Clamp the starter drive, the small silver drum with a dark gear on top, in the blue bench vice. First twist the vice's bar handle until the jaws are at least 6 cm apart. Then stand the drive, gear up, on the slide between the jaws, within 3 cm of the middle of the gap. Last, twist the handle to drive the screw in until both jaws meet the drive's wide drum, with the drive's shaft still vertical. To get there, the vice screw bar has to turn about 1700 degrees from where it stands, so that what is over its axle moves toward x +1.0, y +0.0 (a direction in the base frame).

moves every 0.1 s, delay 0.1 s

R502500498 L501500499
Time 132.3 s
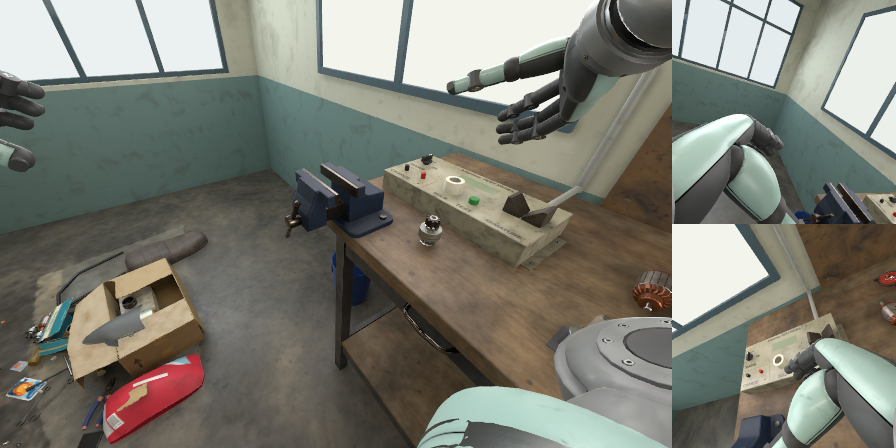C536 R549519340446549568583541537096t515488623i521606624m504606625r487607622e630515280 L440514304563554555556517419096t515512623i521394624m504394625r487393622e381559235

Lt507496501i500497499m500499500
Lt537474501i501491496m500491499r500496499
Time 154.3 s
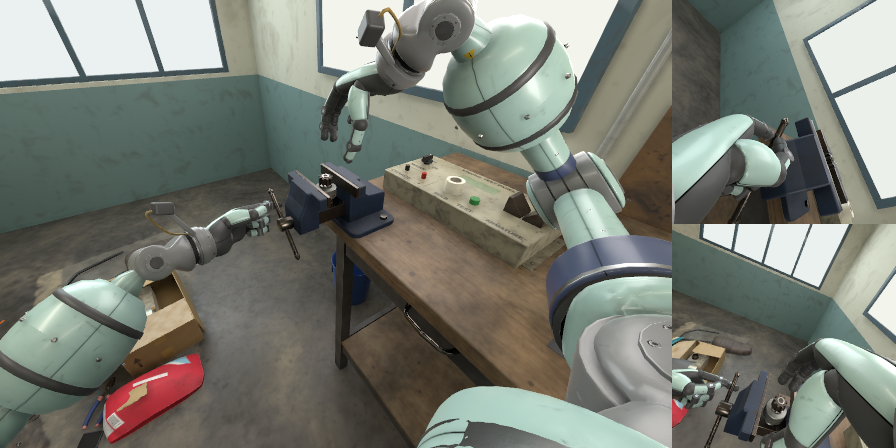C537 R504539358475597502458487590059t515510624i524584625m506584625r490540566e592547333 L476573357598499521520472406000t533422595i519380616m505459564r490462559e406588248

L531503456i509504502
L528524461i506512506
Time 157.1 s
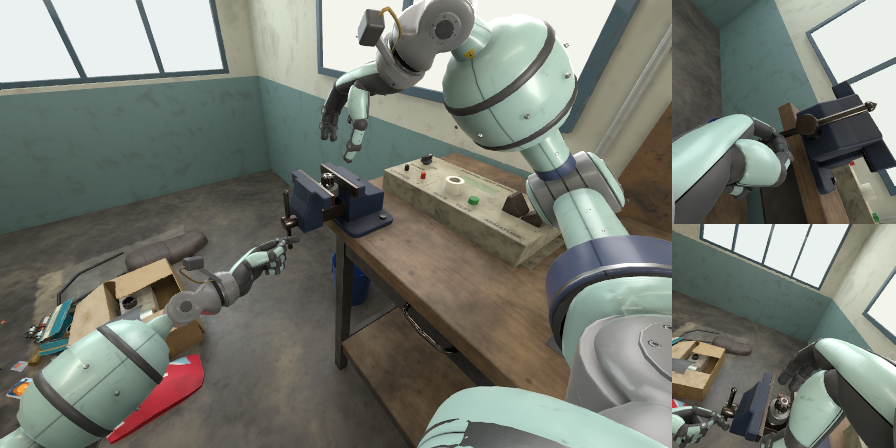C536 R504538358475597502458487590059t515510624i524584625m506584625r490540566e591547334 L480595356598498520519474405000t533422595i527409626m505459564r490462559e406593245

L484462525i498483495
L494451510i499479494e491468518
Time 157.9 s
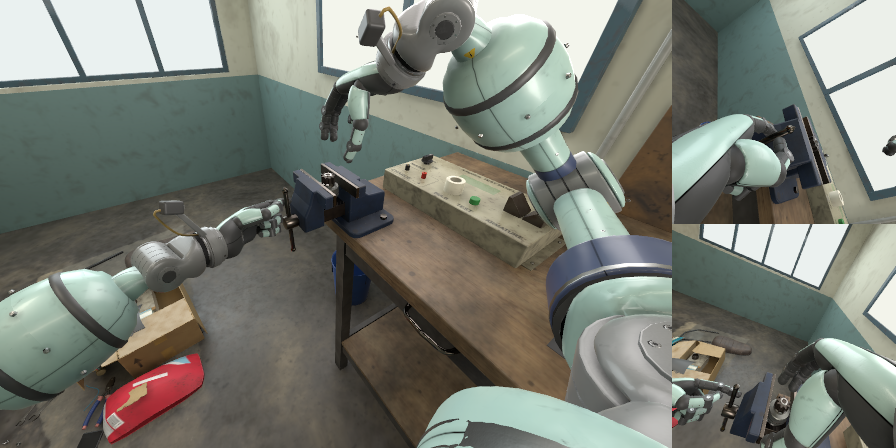C536 R504538358475597502458487590059t515510624i524584625m506584625r490540566e592547333 L484570351598499521520473406000t533422595i524376614m505459564r490462559e397574249

L524535468i504514508e510535484
L518545478499500500500i502516508e509526487
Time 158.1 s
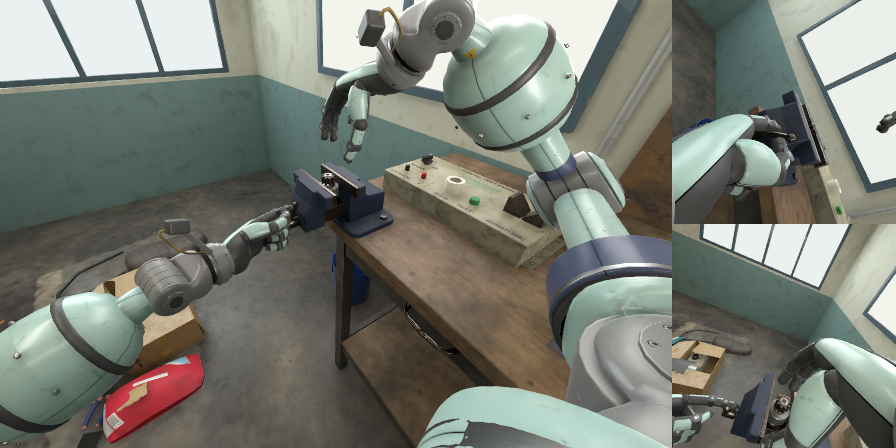C536 R504538358475597502458487590059t515510624i524584625m506584625r490540566e592547333 L487574345598498521520474405000t533422595i534376614m505459564r490462559e398581246

L511547489i498515508
L505544499i496514507
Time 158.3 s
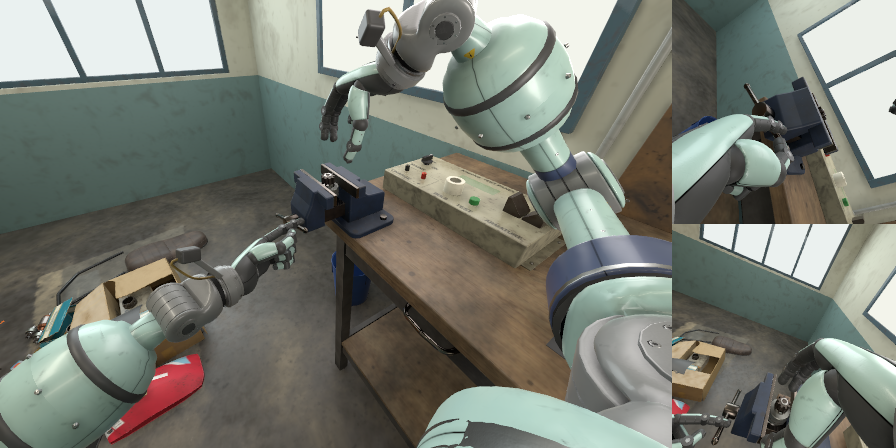C536 R504538358475597502458487590059t515510624i524584625m506584625r490540566e592547333 L490582342598498522520475405000t533422595i537384618m505459564r490462559e401589242

L500539506497501499500i495510504
L497529509i493507503
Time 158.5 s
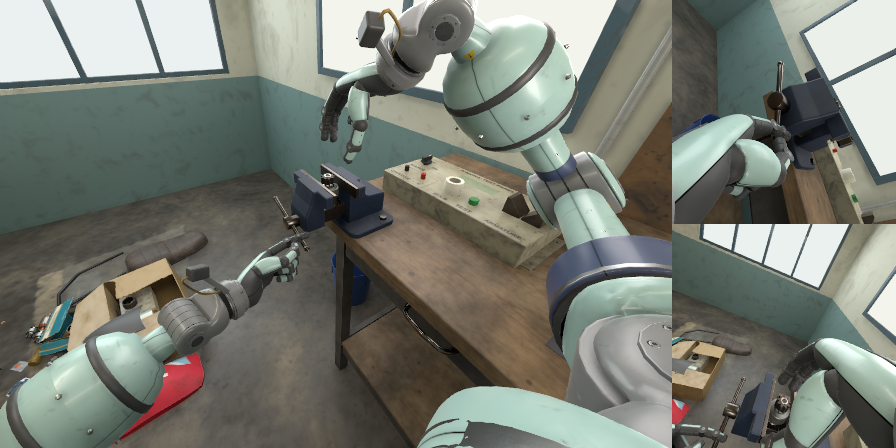C536 R504538358475597502458487590059t515510624i524584625m506584625r490540566e592547333 L490590343598498521520476405000t533422595i537393622m505459564r490462559e402591241

L495521510i493504501
L497512505i494501501
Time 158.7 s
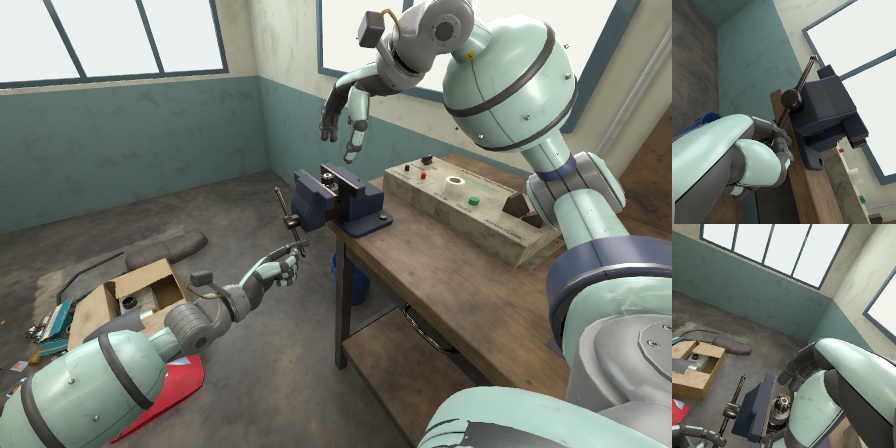C536 R504539358475597502458487590059t515510624i524584625m506584625r490540566e592547333 L489594346598497520519475405000t533422595i533399624m505459564r490462559e401587243

Li496496499
Li496494498
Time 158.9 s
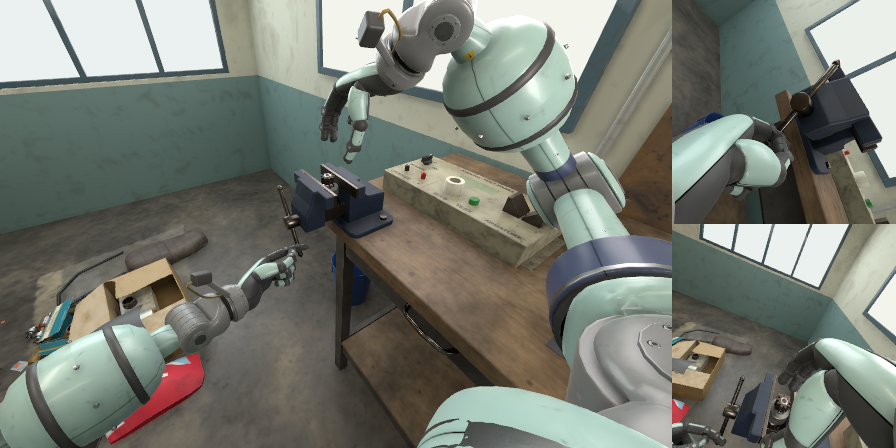C536 R504539358475597502458487590059t515510624i524584625m506584625r490540566e592547333 L487597347598498520519474405000t533422595i530400625m505459564r490462559e399583246

R501499498 Li496493498
Li496493498
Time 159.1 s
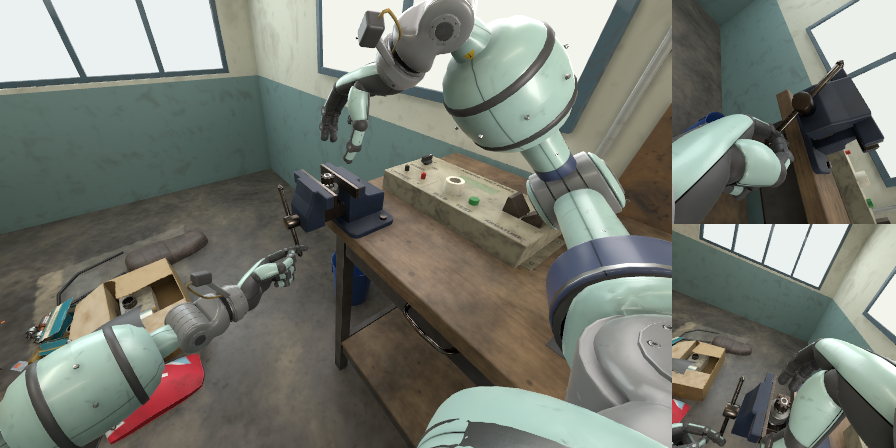C536 R504538358475597502458487590059t515510624i524584625m506584625r490540566e592547333 L487597347598498520519474405000t533422595i528398624m505459564r490462559e399583246

Li497496499
Li499496499
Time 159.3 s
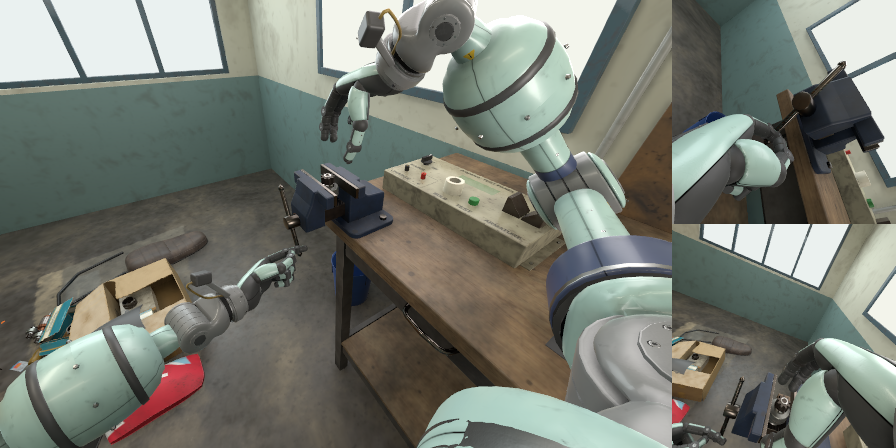C536 R504539358475597502458487590059t515510624i524584625m506584625r490540566e592547333 L487597347598498520519474406000t533422595i526395623m505459564r490462559e399583246

Li500496498
hold
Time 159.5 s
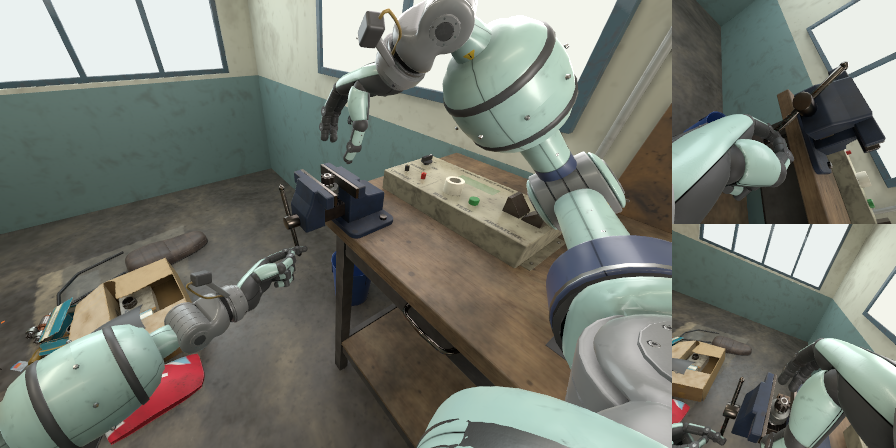C536 R504539358475597502458487590059t515510624i524584625m506584625r490540566e592547333 L487597347598498521519473406000t533422595i525394623m505459564r490462559e399583246

Li500496498
Li501494498
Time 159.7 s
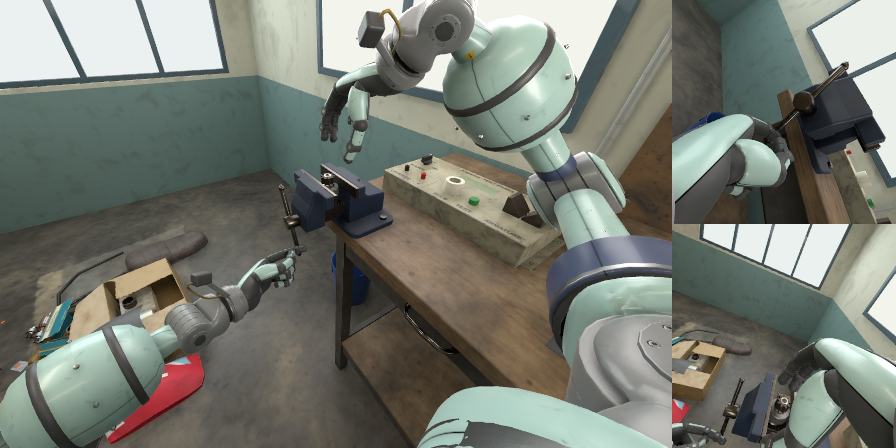C536 R504539358475597502458487590059t515510624i524584625m506584625r490540566e592547333 L487597347598498520519473406000t533422595i525394622m505459564r490462559e399583246

Li502494498
Li502494498
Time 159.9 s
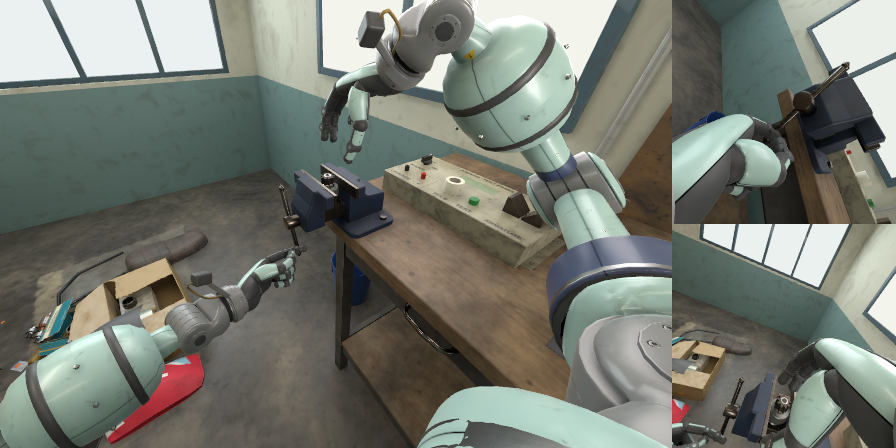C536 R504539358475597502458487590059t515510624i524584625m506584625r490540566e592547333 L487597347598498520519473406000t533422595i526392622m505459564r490462559e399583246

Li503495498
hold
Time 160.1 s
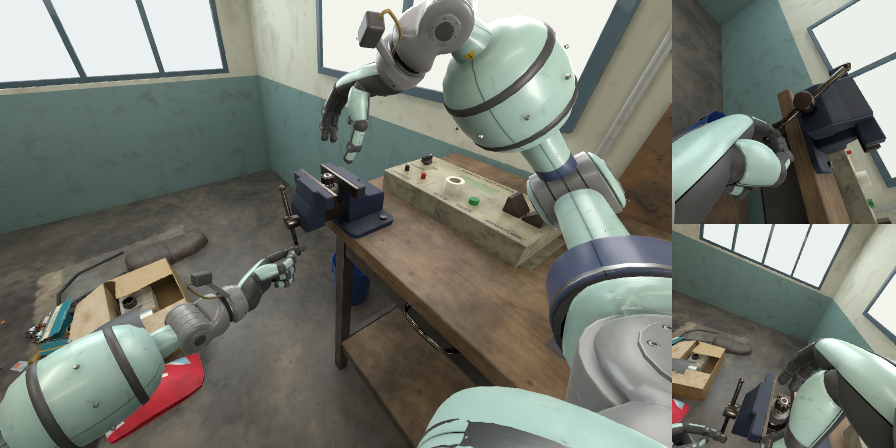C536 R504539358475597502458487590059t515510624i524584625m506584625r490540566e592547333 L487597347598498520519473406000t533422595i526390621m505459564r490462559e399583246

L504499498i503496498
L501501503
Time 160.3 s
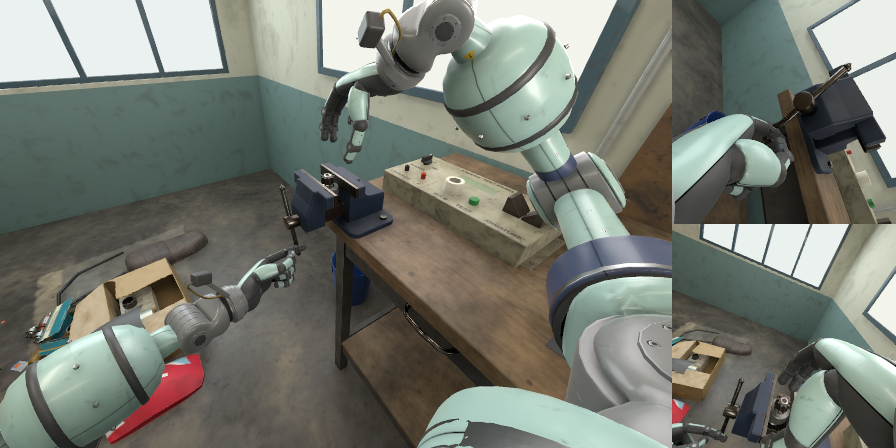C536 R504539358475597502458487590059t515510624i524584625m506584625r490540566e592547333 L487597347598498521519473406000t533422595i528389621m505459564r490462559e399583246

L497504508i502497498
L496504510i502496498
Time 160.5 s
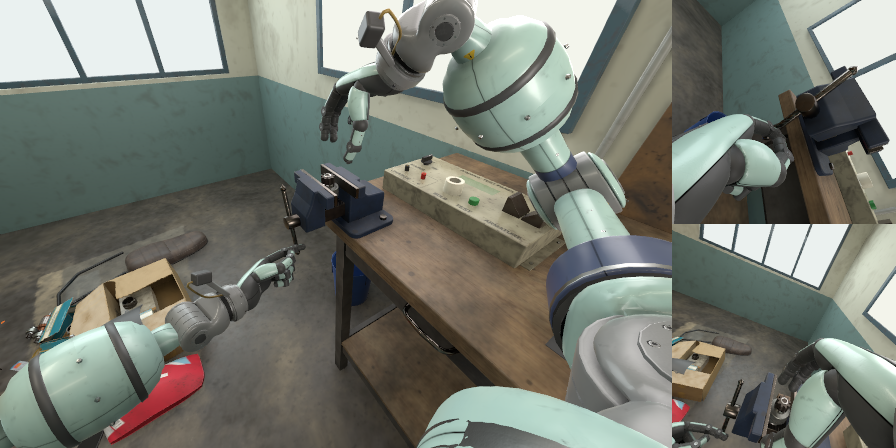C536 R504538358475597502458487590059t515510624i524584625m506584625r490540566e592547333 L486598349598498521519473406000t533422595i529390621m505459564r490462559e399580248

L497502508
L499500504
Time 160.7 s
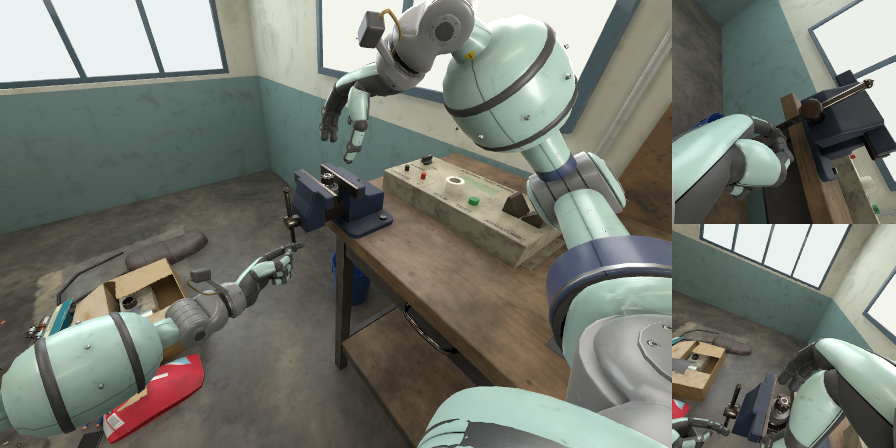C536 R504539358475597502458487590059t515510624i524584625m506584625r490540566e592547333 L485599351598498521519473406000t533422595i530392622m505459564r490462559e398574251

hold
hold
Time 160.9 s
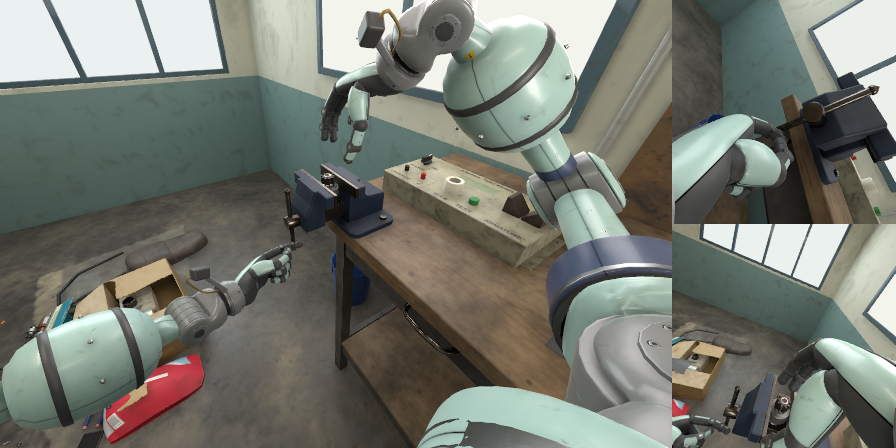C536 R504538358475597502458487590059t515510624i524584625m506584625r490540566e592547333 L484599352598498520519473406000t533422595i529394622m505459564r490462559e399572253

Li501492497
Li501491497
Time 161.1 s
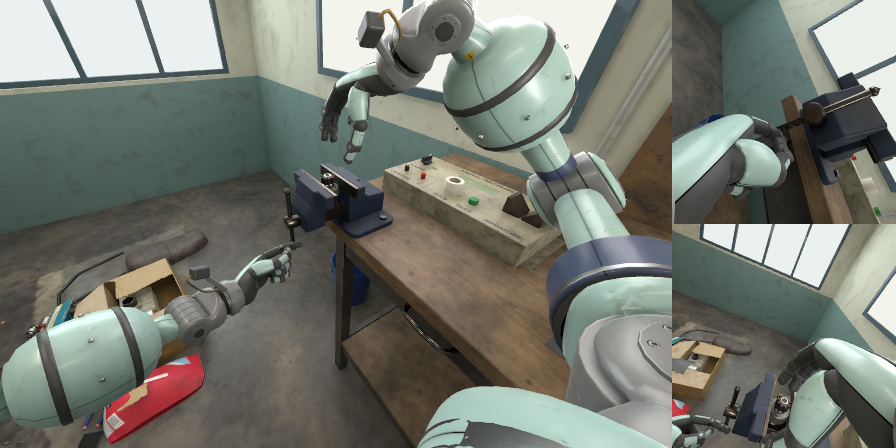C536 R504539358475597502458487590059t515510624i524584625m506584625r490540566e592547333 L484599352598498520519473406000t533422595i529393622m505459564r490462559e399571253

Li501491496
Li500492496
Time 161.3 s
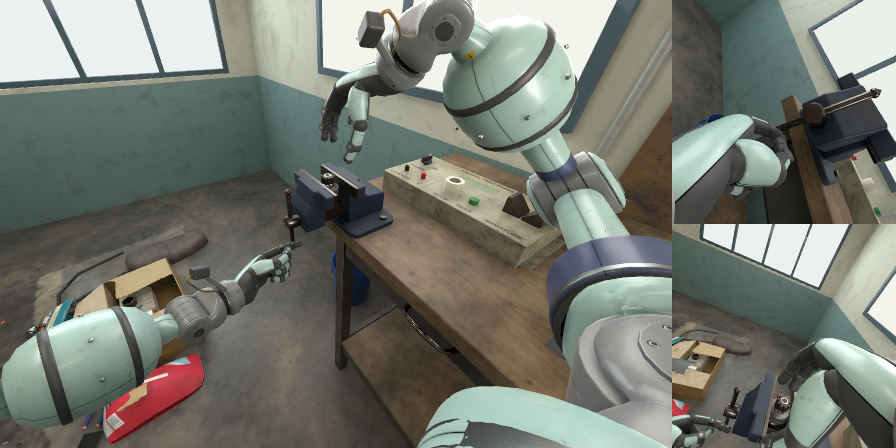C536 R504539358475597502458487590059t515510624i524584625m506584625r490540566e592547333 L484599352598498520519473406000t533422595i529391622m505459564r490462559e399571253

Li500493496
hold
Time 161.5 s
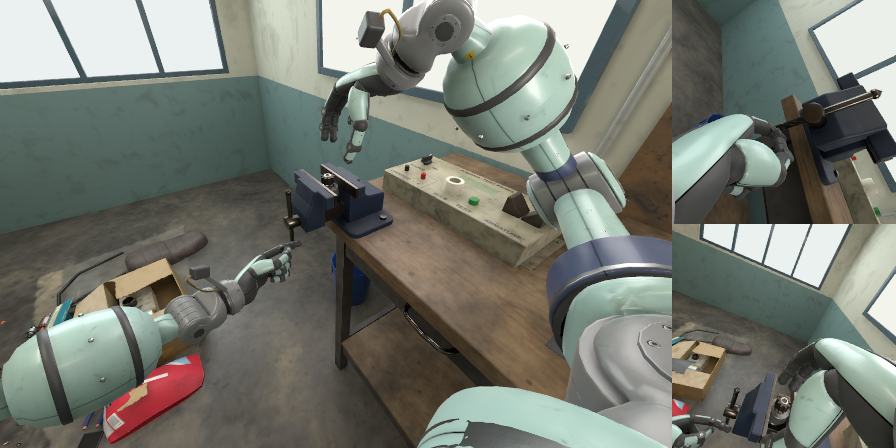C536 R504539358475597502458487590059t515510624i524584625m506584625r490540566e592547333 L484599352598498520519473406000t533422595i529390621m505459564r490462559e399571253

hold
Li500494498
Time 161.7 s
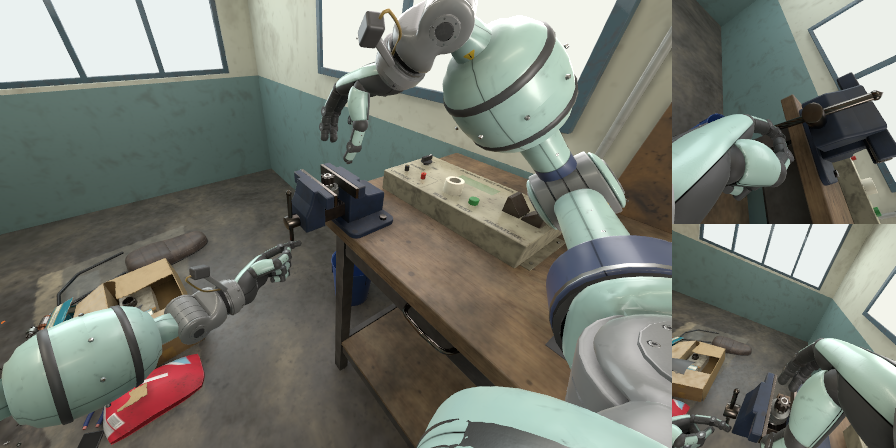C536 R504539358475597502458487590059t515510624i524584625m506584625r490540566e592547333 L484599352598498520519473406000t533422595i529389620m505459564r490462559e399571253

L503500498
hold
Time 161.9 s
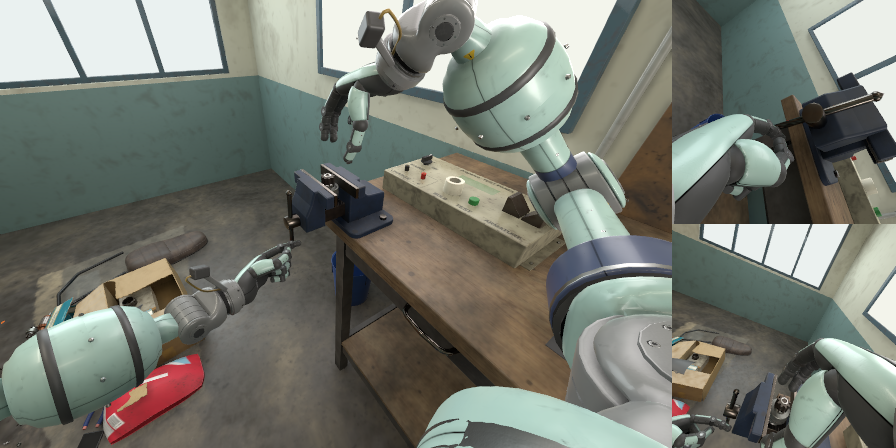C536 R504539358475597502458487590059t515510624i524584625m506584625r490540566e592547333 L484599352598498520519473406000t533422595i529388620m505459564r490462559e399571253

Li500497499
L501500502
L496500509i500498499
